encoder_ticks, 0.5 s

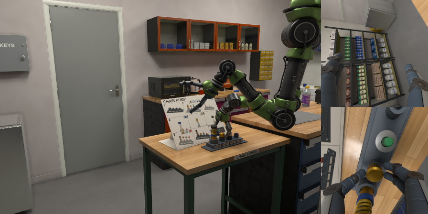R joints -36 5 96 -25 -70 -139, 482 20 77, -2 0 -100, -100 4 2, 37, tips 0 -28 145, 12 27 147, -12 27 146. L joints 23 2 138 1 -110 0, 527 412 367, 87 36 -34, -31 -14 -94, 126, tips 0 75 145, 12 -74 147, -12 -74 147. Torso joints 814. Base. Camera -13 1423 537, 56 -81 -19, -82 -57 -2
1636,2105,3137,1765,1249,461,37,0,-28,145,12,27,147,-12,27,146,2315,2067,3622,2055,798,2047,126,0,75,145,12,-74,147,-12,-74,147,814,0,0,2048

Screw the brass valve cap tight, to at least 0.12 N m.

1674,2080,3166,1936,1341,173,39,0,-29,146,12,28,147,-12,28,147,2315,2068,3621,2054,798,2047,126,0,75,145,12,-74,147,-12,-74,147,814,0,0,2048
